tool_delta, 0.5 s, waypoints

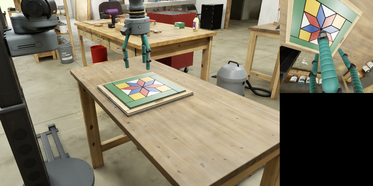R -13 295 914, 1 100 0, 99 -1 14, 96. Base. Camera 451, -2 43 90, 100 4 0

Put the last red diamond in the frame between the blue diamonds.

R511480426501500500532 B500500500
